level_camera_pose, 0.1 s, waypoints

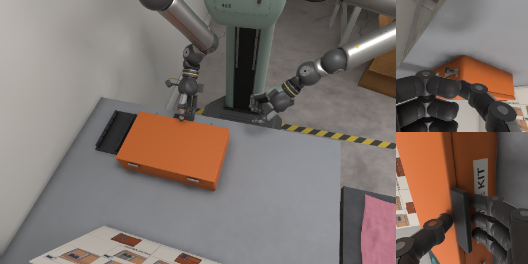R -126 812 615, -21 62 -76, 19 79 59, 21, tips 0 -20 145, 23 18 147, 0 18 147, -23 18 147. L 135 799 581, -71 67 -22, 31 0 -95, 0, tips 0 1 144, 23 -11 108, 0 -12 108, -23 -11 108. Base. Camera 896, -7 83 55, 100 9 0
R469703404479562424519579559021t500500500i500500500m500500500r500500500 L534700395429567478531500405000t500500500i500500500m500500500r500500500 B500500500

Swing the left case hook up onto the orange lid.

R469703404479562424519578559020 L532701396431567472538501407000r500499500
